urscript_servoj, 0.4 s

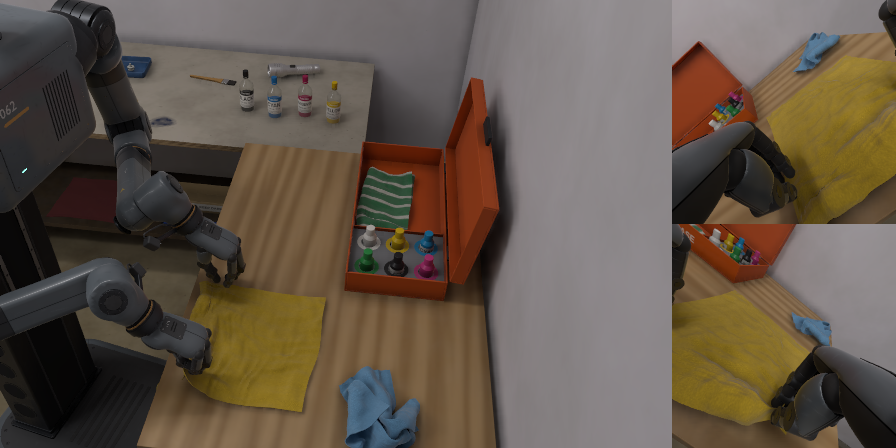R joints -10 34 -36 126 0 -65 36, 435 -145 47, 1 1 -100, 98 19 1, 0, tips 16 35 124, 24 49 124, 6 48 125, -14 43 56. L joints -5 22 -55 120 -25 -86 66, 395 61 46, -1 1 -100, -98 -19 0, 6, tips 16 -36 124, 24 -58 126, 6 -58 126, -13 -41 62. Torso joints 713. Base. Camera 850 -742 1027, -20 71 -67, 95 30 4
servoj([-0.1732, 0.5847, -0.6213, 2.2040, 0.0029, -1.1378, 0.6287]) # right
rq_move(255) # right
set_thumb([0.016, 0.035, 0.124]) # right
set_index([0.024, 0.049, 0.124]) # right
set_middle([0.006, 0.048, 0.125]) # right
set_ring([-0.014, 0.043, 0.056]) # right
servoj([-0.0811, 0.3769, -0.9517, 2.1003, -0.4418, -1.4952, 1.1555]) # left
rq_move(240) # left
set_thumb([0.016, -0.036, 0.124]) # left
set_index([0.024, -0.058, 0.126]) # left
set_middle([0.006, -0.058, 0.126]) # left
set_ring([-0.013, -0.041, 0.062]) # left
set_torso([0.713])
set_base([0.000, 0.000, 0.0000])

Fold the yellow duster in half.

set_thumb([0.019, 0.057, 0.116]) # right
set_index([0.023, 0.038, 0.120]) # right
set_middle([0.006, 0.038, 0.119]) # right
set_ring([-0.013, 0.043, 0.056]) # right
servoj([-0.0886, 0.3749, -0.9724, 2.0832, -0.4723, -1.4829, 1.1759]) # left
rq_move(100) # left
set_thumb([0.016, -0.009, 0.123]) # left
set_index([0.027, -0.084, 0.124]) # left
set_middle([0.006, -0.084, 0.124]) # left
set_ring([-0.013, -0.040, 0.066]) # left
set_base([0.000, 0.000, -0.0002])
